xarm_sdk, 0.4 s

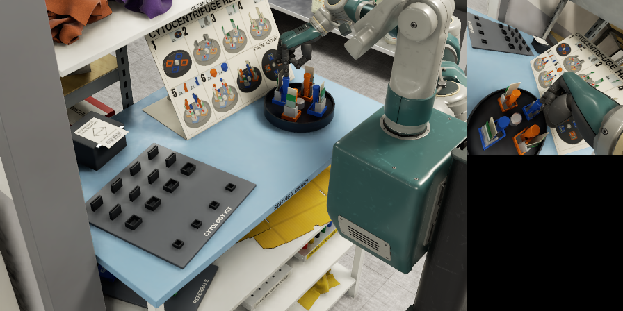R 600 -398 118, 5 24 -97, 59 78 22, 0, tips 21 44 81, 17 48 124, 6 43 75, -10 40 66, -23 39 60. Base. Camera -343 834 1113, 52 -56 -64, -74 -68 0
arm.set_servo_cartesian([599.7, -398.1, 118.2, 167.0, -5.9, 144.4])
arm.set_gripper_position(0)
arm.move_thumb(21.4, 43.8, 80.7)
arm.move_index(17.4, 48.0, 124.4)
arm.move_middle(6.2, 43.2, 74.6)
arm.move_ring(-9.9, 40.4, 66.4)
arm.move_little(-22.6, 39.0, 60.2)
base.move(0.0, 0.0, 0.0)

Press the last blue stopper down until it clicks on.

arm.set_servo_cartesian([598.0, -397.4, 91.7, 167.0, -5.8, 144.4])
arm.move_thumb(21.4, 43.9, 80.8)
arm.move_index(17.4, 47.3, 124.8)
arm.move_middle(6.2, 42.9, 74.7)
arm.move_ring(-10.0, 39.9, 66.8)
arm.move_little(-22.6, 39.0, 60.1)
base.move(0.0, -0.1, 0.0)
